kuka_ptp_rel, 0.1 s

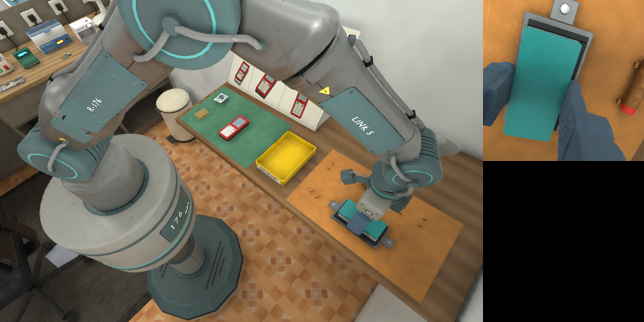R joints -6 47 88 7 41 31, 656 90 45, 4 9 -100, 49 86 10, 44. Torso joints 246. Base. Camera 485 -205 627, -24 53 -81, 96 25 -11

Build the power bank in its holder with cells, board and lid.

PTP_REL {A1 -0.09, A2 0.33, A3 -0.26, A4 0.00, A5 -0.08, A6 0.08}
GRIP(29.5)
